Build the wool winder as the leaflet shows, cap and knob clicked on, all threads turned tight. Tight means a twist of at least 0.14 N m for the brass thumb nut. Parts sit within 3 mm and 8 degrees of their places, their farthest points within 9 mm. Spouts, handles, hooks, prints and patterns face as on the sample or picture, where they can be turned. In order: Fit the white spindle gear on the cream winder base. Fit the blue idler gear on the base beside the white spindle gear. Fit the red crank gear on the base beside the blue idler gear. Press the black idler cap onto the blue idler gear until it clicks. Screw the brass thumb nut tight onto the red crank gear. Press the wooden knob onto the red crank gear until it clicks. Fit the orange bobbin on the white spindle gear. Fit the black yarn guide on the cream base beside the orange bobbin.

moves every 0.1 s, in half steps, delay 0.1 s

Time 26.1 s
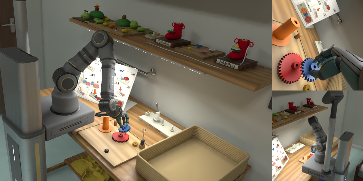C523 R506671535531595501542485589016t512525604i521554606m505553604e469567553

R615486566501536476500
R615488568500538482500i499491497
R614490572500538486500
R614490576500538496500
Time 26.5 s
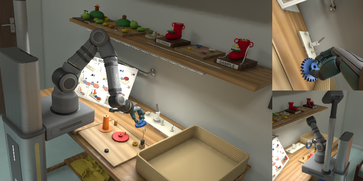C523 R526668546543590494558478579016t512526604i520554605m505553605e465566559

R609490582501538506500
R601488581506538517500
R589490577509536523500
R578490570513534528500
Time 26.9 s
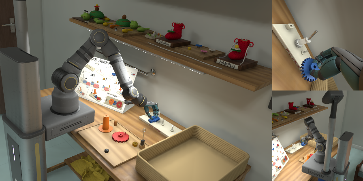C523 R545666559536592486575480563016t512525604i521554605m505553605e463567565

R567492562513530530500
R554492551513526528500e536506452
R546492540513522524500e533510458
R540496535515520522500
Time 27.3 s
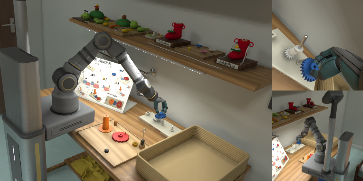C523 R555666569517598489587490548016t512526604i521554605m505553605e467569560

R538510535517520522500t502510497i498493498m500496498
R532528534517520524500t501508498i499494499m500497499
R521540525514516520500
R510542513
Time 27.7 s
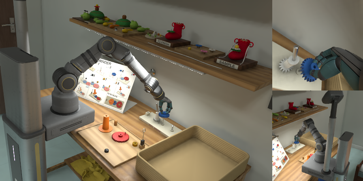C523 R561668575503600498593498537016t513525604i520554606m505553604e472575562

R503528504
hold
hold
hold
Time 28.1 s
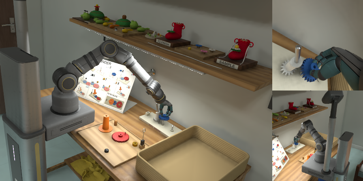C523 R562673577500600500594500535016t512525604i521554606m505553605e475580564

R498500498500502500500
R498502498502506498500
R497502496502510496500
R497504496503510494500
R496504498500508496500
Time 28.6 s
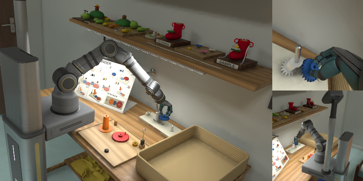C523 R561673576501600501595499532016t512525604i521554606m505553605e475579564

R498508498
R500510498
R500512500
R500512500e508502485
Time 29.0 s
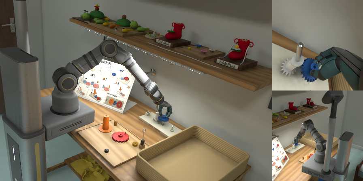C523 R561675576502600501596497529016t512525604i521554606m505553605e475579563

R500512500e508502485
R500512500e508504487
R500512500e507504493
R500512500e507506495
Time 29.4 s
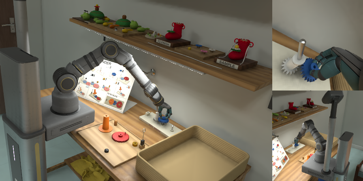C523 R561677576503600501596497529016t512525604i521554606m505553605e477579561

R500512498e507506495
R500512500e507506493
R500512500e507506493
R500512500e507506493
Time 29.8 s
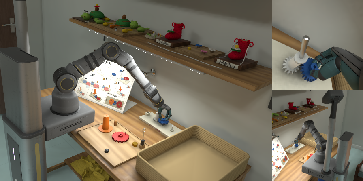C523 R561679576502600501596497529016t512525604i521554606m505553605e478580560

R500512500e507506495
R500512500e507506495
R500512500e507506495
R500512500t502509498m500497498e507506495
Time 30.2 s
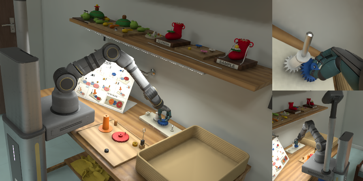C523 R561681576503600501596497529016t512525604i521554606m505553605e479581559

Re504504497
hold
hold
Rt502510497i498493497m500496498
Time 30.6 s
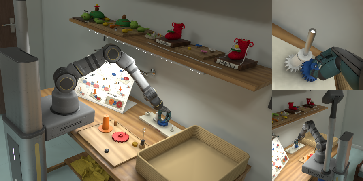C523 R561683576503600501596497529016t513525604i521554606m505553604e480582558

Rt501505499i499497499m500498499
Rt500499500i500500501m500501500
Ri500501500
Rt500498500i500501500m500502500
Rt500498500i500502499m500502500
R500498500t500497500i500503500m500504500
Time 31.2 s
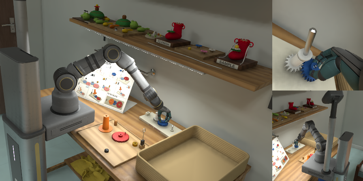C523 R561683576502600501596497529020t513523605i521556606m505555604e480582558

R500482500t500493500i500508500m500508501
R496462498500500498500i500506500m500506501
R483446492497492494500m500504501e473458493
R466444482493482487500e461446493
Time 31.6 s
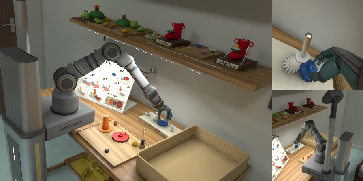C523 R561679576503600501596497529033t512517605i521563606m505562605e478581559

R451456472490472481500i499500500e452450512
R442470465489466476500m500501500
R438480460489464473500
R437484456491462473500
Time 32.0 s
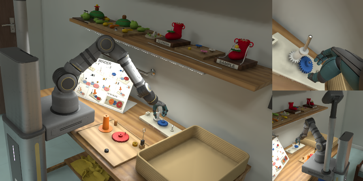C523 R552672571514599497589488545035t512516605i520563606m505563605e471572560

R433488454493460475500
R429490453495458477500
R427492451496456481500
R427492451497456488500
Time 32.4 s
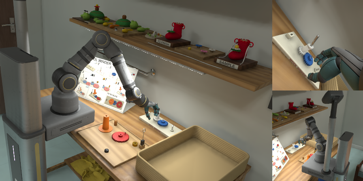C523 R541670563530595498573478565035t512516605i520563606m505563605e466568561

R427494451499454494500
R427496453498452500500
R429498451498452504500e509498475
R431498453497452510500
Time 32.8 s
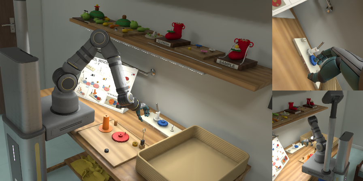C523 R528668555534594506551476582035t512516605i520563606m505563605e466565555

R435502454494454515500
R439502456492456519500
R441504459489456521500
R442506459487458523500
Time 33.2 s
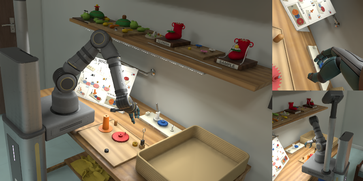C523 R517668548525596511529482594035t512516605i520563606m505563605e467566552

R444508461485458522500
R448508464483460524500
R452508466483462522500
R455512470483468522500
